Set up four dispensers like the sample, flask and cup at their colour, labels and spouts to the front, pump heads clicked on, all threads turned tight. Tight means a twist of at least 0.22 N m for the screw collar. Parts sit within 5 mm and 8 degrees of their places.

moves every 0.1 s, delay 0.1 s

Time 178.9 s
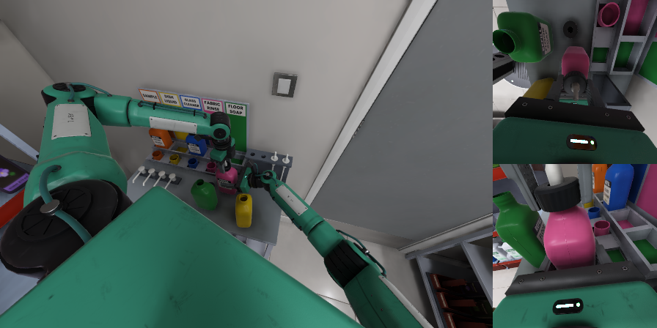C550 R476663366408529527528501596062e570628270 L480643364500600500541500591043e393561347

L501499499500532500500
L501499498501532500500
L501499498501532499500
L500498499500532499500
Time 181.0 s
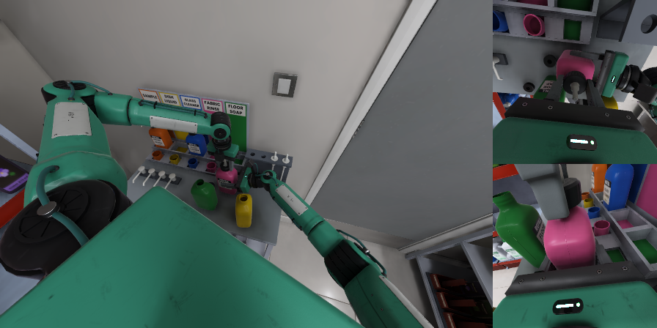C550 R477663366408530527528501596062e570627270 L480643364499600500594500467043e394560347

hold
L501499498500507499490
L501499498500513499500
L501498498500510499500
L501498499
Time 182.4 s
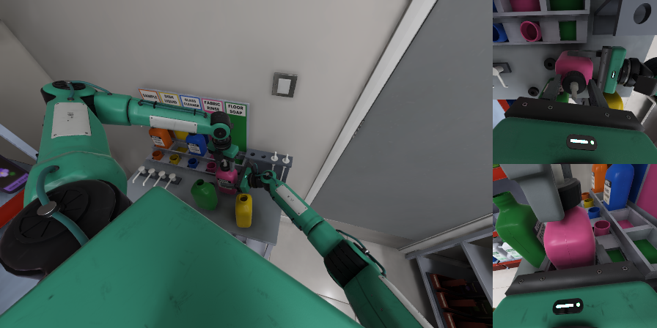C550 R476663366408529527528501596062e569627270 L480643364500600499590500456053e393560347

L500499499501456500500
L500500498500451500500
L500499498500450500500e501500501
L500499498500450500500
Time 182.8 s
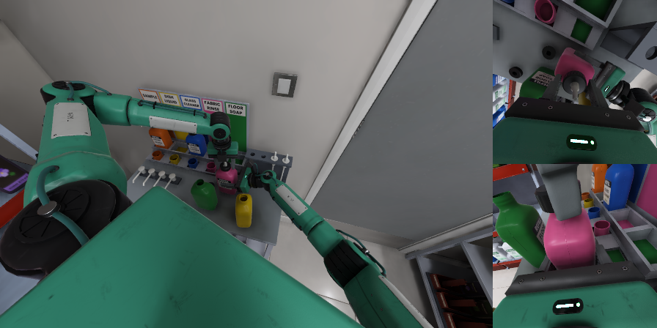C550 R476663366408529527528501596062e569627270 L480643364500600500600500508053e393560347

L500498499500450500500
L500499499500450500500
L500499499500450500500e502501501
L501499498500450500500
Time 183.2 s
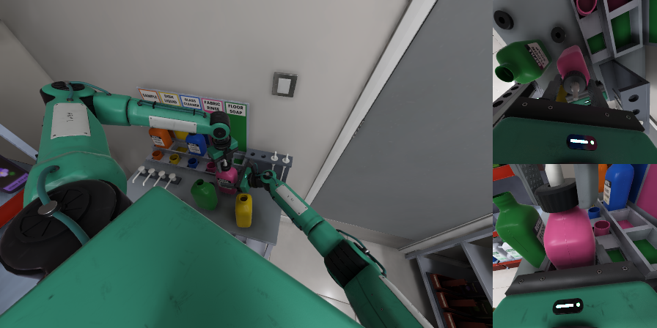C550 R476663366408529527528501596062e570627270 L480643364500600500570500572053e393560347

L501498499501461500500
L500499498501480500500
hold
hold
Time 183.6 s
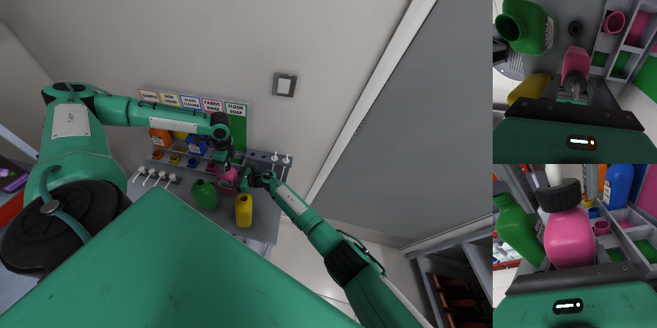C550 R476663366408529527528501596062e570627270 L480643364500600500523500597053e393561347

L500499499500500500481
hold
hold
hold
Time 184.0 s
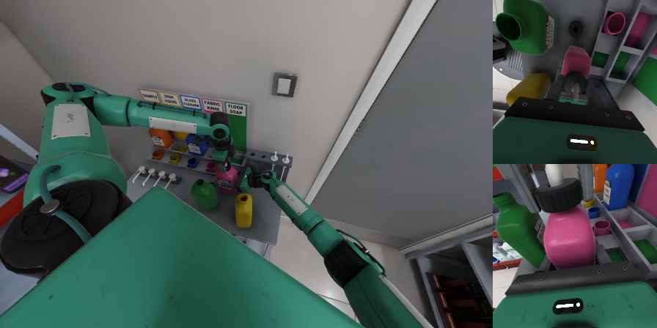C550 R476663366408529527528501596062e570627270 L480643364500600500523500597044e393561347

L501499498500506500500
L501499498500517500500
L501499498500526500500
L500499498500529500500e501498501
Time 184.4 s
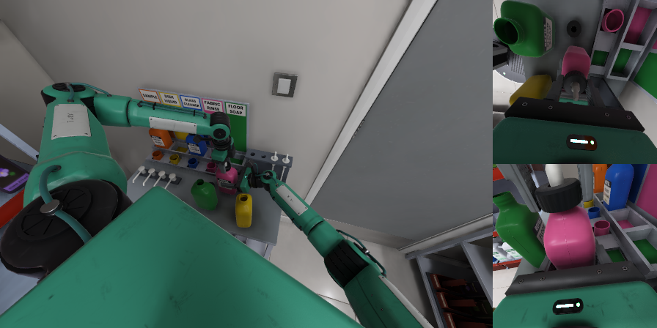C550 R477663366408529527528501596062e570628270 L480643364500600500528500596044e393561347

L500499499500529500500
L500499499500530500500
L501499499500531500500
L500499498500532500500
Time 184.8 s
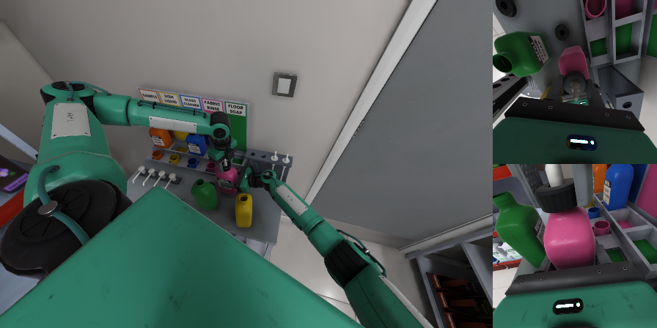C550 R476663366408529527528501596062e570627270 L480643364500600500569500573044e393560347

L500499498500532500500e501498501
L501499499500532500500
L501499499500532500500
L501499499500532500500
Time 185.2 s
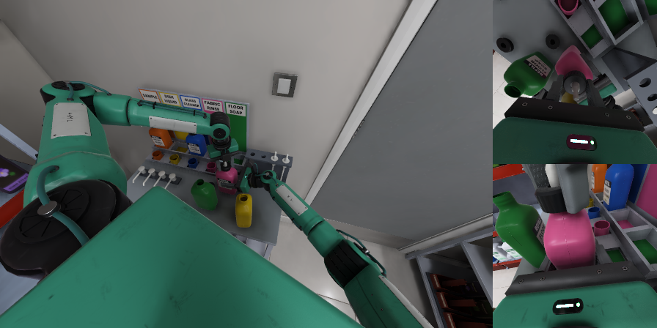C550 R476663366408530527528501596062e570627270 L480643364500600500592500540044e393560347

L500499498500532500500
L500499498500532499500e501497501
L500499498501525499500
L501498498500514500500
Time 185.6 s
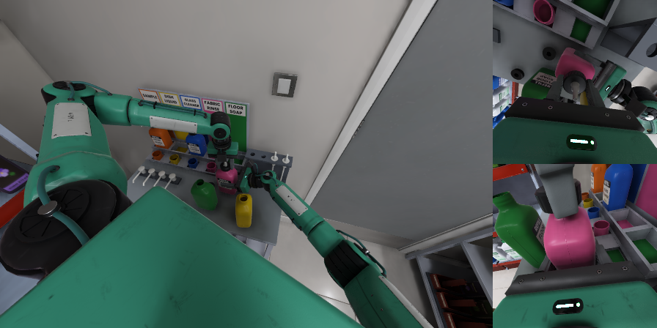C550 R477663366409530528529501596062e570628269 L480643364500600499600500490044e393560347

L501499499500506500500
L501499499
hold
hold
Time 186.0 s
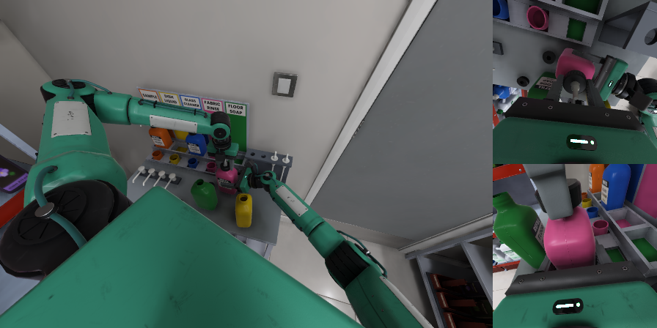C550 R477663366409530529531501595062e570628269 L480643364500600499598500480044e394559347

R500498497501497500538
hold
hold
hold
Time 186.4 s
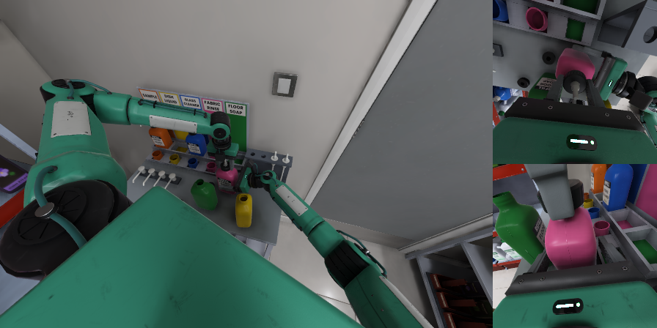C550 R476663366408529528529500596092e570628269 L480643364500600500598500478044e394559347

hold
hold
L500490499
L500475499
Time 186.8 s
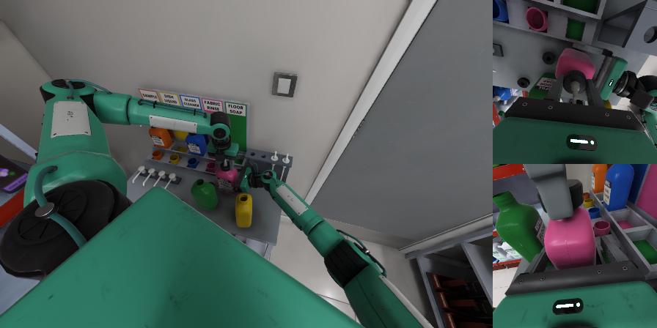C550 R476663366408529527528500596100e570627270 L480643364500600499598500478044e394559347

L500460499
L500450498500499500500
L496448500
L491449502500499500500
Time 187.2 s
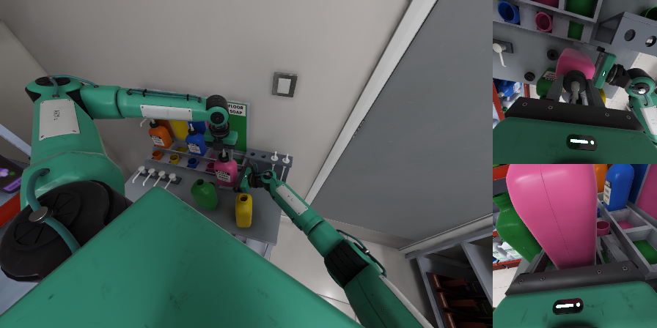C550 R477663366408529527528500596100e570627270 L480626364500600499598499479044e391556345

L482460504500498500500
L473477507
L469494515500498500500
L471507527
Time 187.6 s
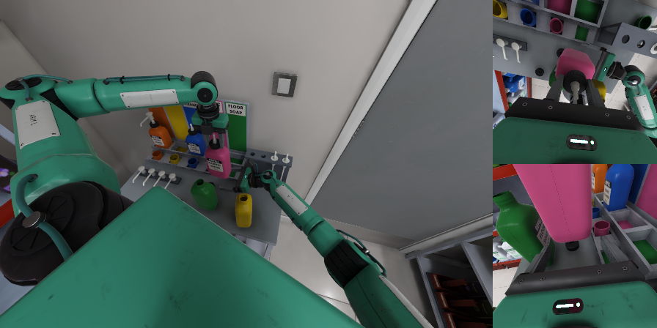C550 R476663366408529527528500596100e570627270 L471613367501600499598499481044e384555339

R500499499 L477515537501498501500e497501496
L483518544e505499505
L489517548e511498511
L492517548500499500500
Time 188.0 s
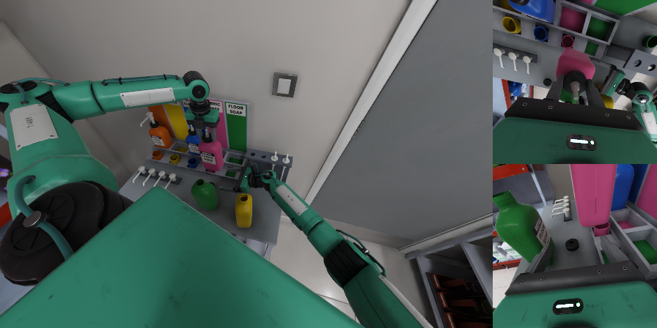C550 R477663366408529527528500596100e570627270 L462619383500600499599500483044e382556337

L495516548
L496515546501499500500
L498513539
L499509530
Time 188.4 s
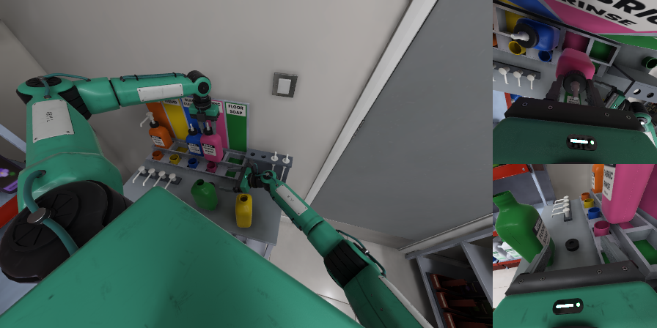C550 R476663366408529527528500596100e570627269 L459627403501600499599499484044e389556343

L500505518
L501501508
L501500502
hold
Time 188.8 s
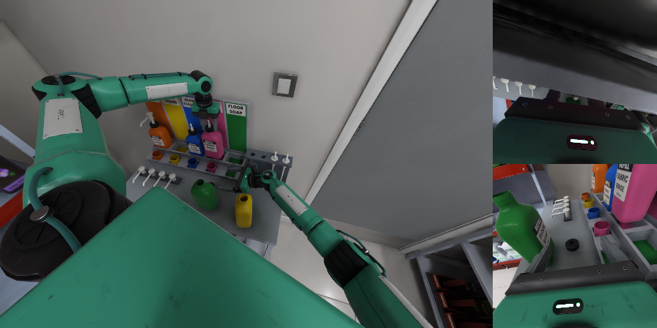C550 R476663366408529527528500596100e570628269 L459629410500600500599499484044e393557347

hold
hold
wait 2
L502505500501498500500
L503513502
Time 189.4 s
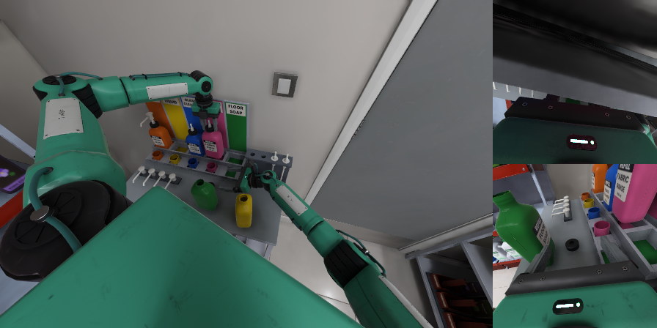C550 R476663366408529527528500596100e570628269 L459629411500600500599499484044e393557347

L503519502e507503506
L502519500e506502505
L500516498e505504503
L500513498e504504503
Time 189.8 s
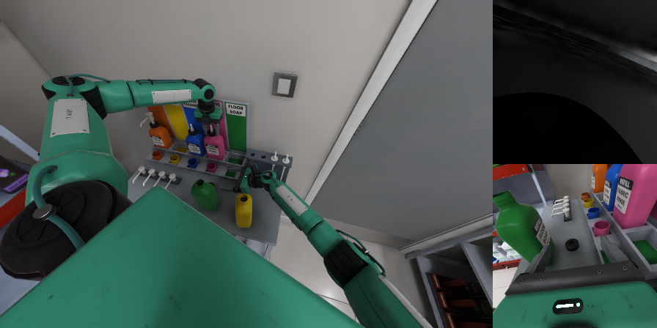C550 R476664366408529527528500596100e569628269 L460637412501600500599500486044e395558348

L500509499e504502503
L501507499
hold
hold
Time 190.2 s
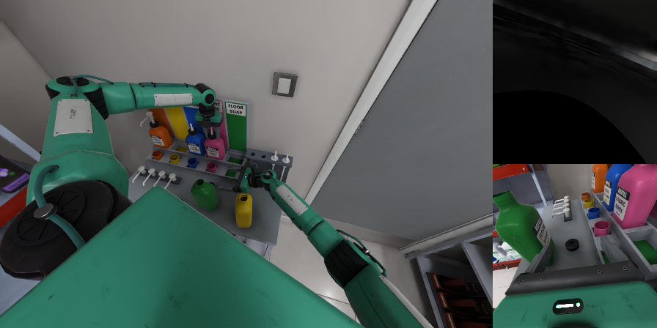C550 R476663366408529527528500596100e570627269 L460641412500600500599500486044e396558349

hold
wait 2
R508485496e515494502 L500501498500499499516
R517470494500501500500 L500500498
R527460492500505500500 L501499498
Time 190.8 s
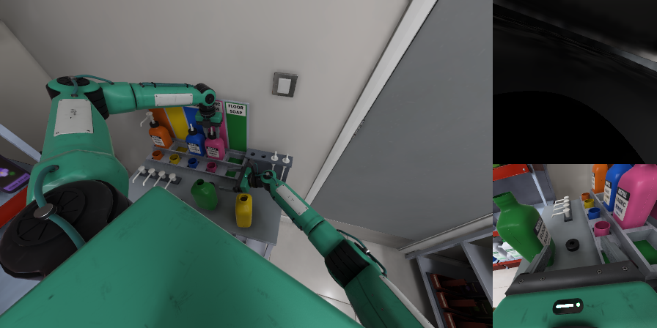C550 R477661365408529527528500596100e572627270 L460642412501600500599499487050e397558349

R532458489500508501500 L501494498
R537459486500510501500 L500488498
R540464482500510501500 L500482498
R543471479500509500500 L500482499
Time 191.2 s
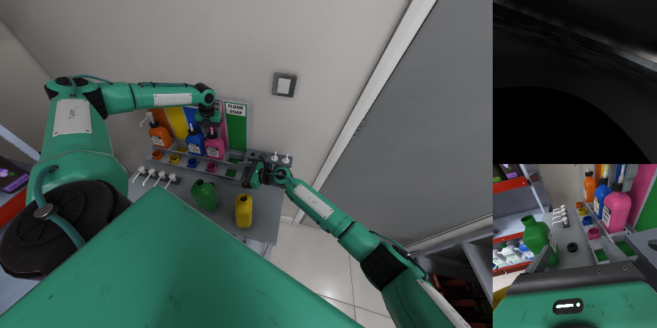C550 R490645362411530536538500593100e594622266 L460640412501600500599499487060e396558349

R545477476500509500500 L500486499
R546482475500508501500 L500492499
R547486473500508501500
R547489472500508501500
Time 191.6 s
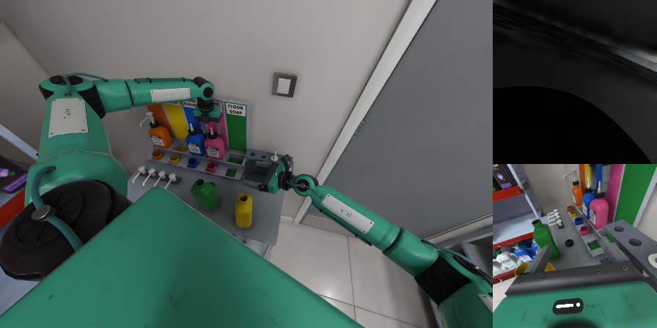C550 R508636353417530548550500587100e617613257 L460635412501600500599499487060e395557348

R547490472500508500500
R547492472500508500500
R547493471500508500500e532486458
R547493471500508500500e528489455
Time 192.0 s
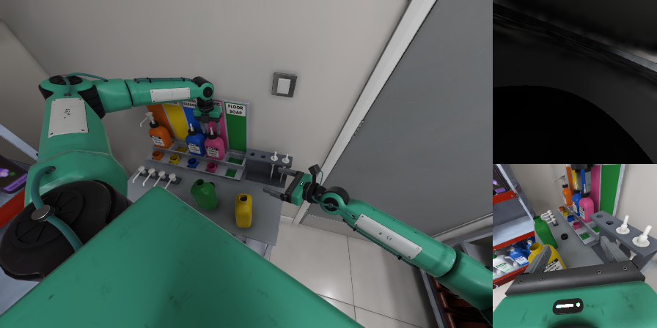C550 R526632343423530556559500581100e634605242 L460635412501600500599499487060e394557348

R546492471501508500500e524490453
R546492471500508501500
R547493471500508501500
R547492472500509500500
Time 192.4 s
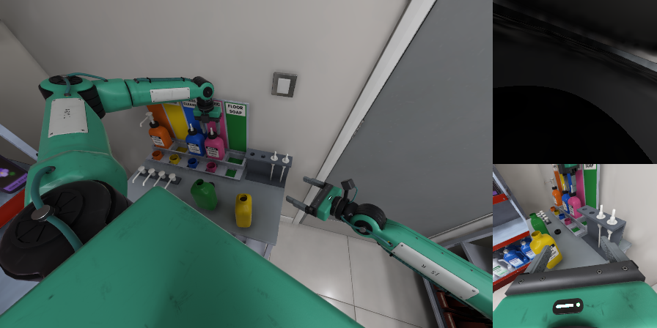C550 R546630332430530565568500573100e645601222 L459635412501600500599499487060e394557348

R547493471500509500500
R547493471500508500500
R548493472500508500500e509477452
R548493472500509500500e502486448
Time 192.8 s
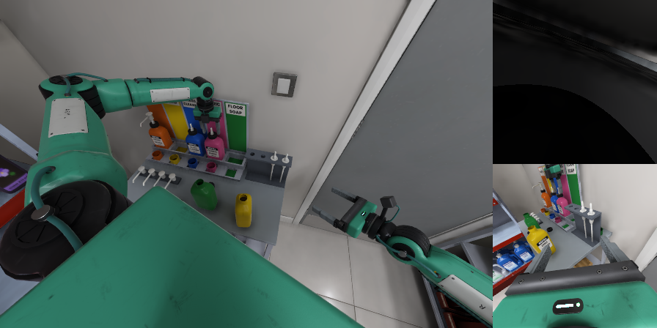C550 R569627319440530574578501563100e651593201 L459635412501600500599499487060e394557349

R547494472500509500500
R545493473501509499500
R543494474500508500500
R535495479500506500500
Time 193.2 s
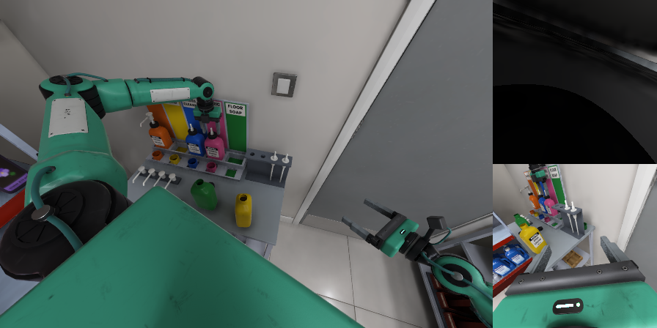C550 R589624308450529581585500552100e651588179 L459635412501600500599499487060e394557349

R525496485500504500500
R513497492 L500499499
R505499497500501500500
hold
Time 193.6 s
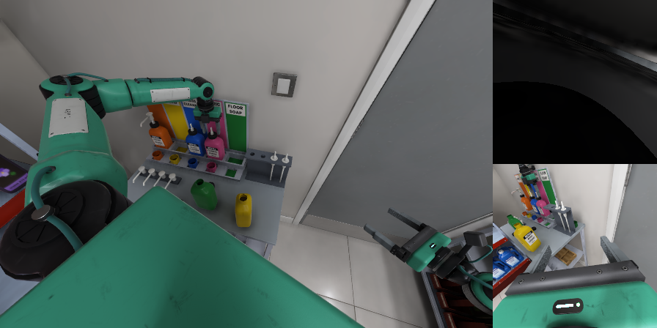C550 R600623302455530584588500547100e648586167 L459635412501600500599499487060e394557349

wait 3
R499500499
hold
R499500499
hold
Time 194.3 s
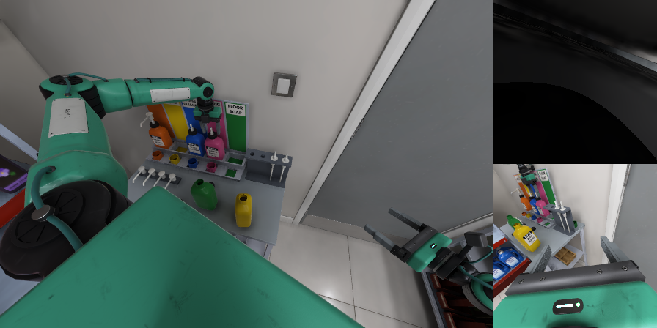C550 R600623302455530584588501547100e648586167 L459635412501600500599499487060e394557349

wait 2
L498499499 B500500499
L493499498 B500500496
L486499496500498500500 B500500491
L481499495500497500500 B500500486
L477498494501496500500 B500500483
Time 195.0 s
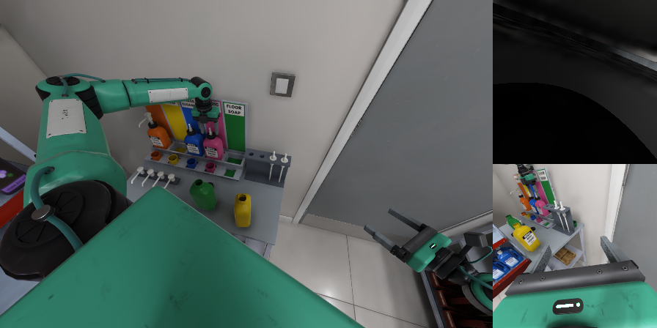C550 R600623302455530584588501547100e648586167 L457635412501600500599499488060e392557347

L473498493501496500500 B500500481
L471499492500496500500 B500500480
L472500491499496500500 B500500479
L475499492500496500500 B500500480
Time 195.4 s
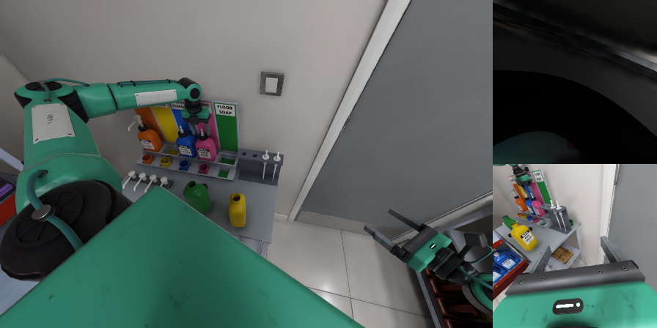C550 R600623302455530584588501547100e648586167 L446635409501600501600499494060e385558341

L478499493500497501500 B500500483
L482499494500497501500 B500500487
L488499495500498500500 B500500491
L494499497 B500500495
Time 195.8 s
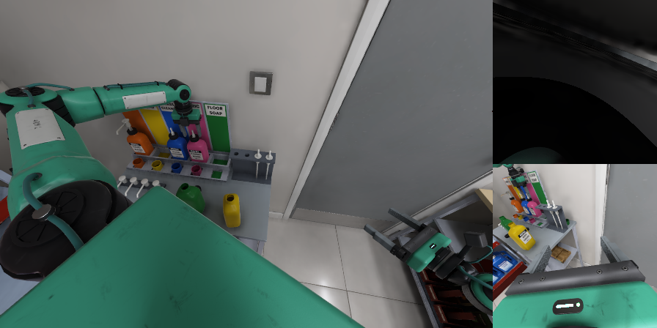C550 R600623302455530584588501547100e648586167 L437635407500600501600500499060e380558336

hold
L500499499
hold
hold
L507488494
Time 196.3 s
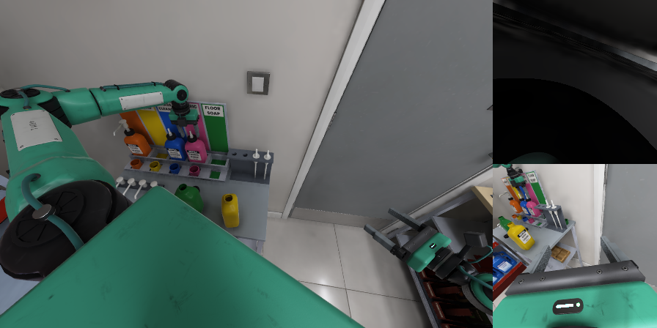C550 R600623302455530584588501547100e648586167 L435635406501600501600499499060e379558335

L516479488500500500460
L529481479500500500460
L539491473500500500460
L547500473500501502479
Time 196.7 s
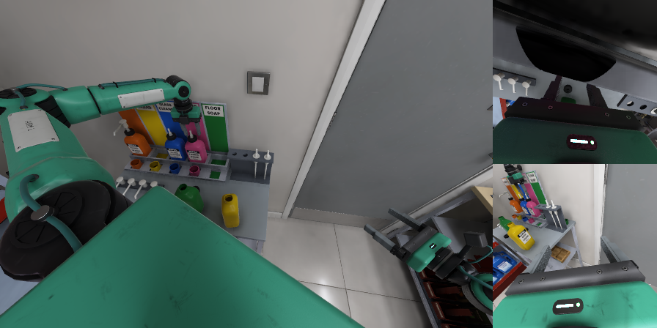C550 R600623302455530584588501547100e648586167 L442629402501600501600499500039e379558335

L550504478500501504500
L552505484500502506500e534498531
L553505489500502507500e542496535
L553505494500502508500e550496536
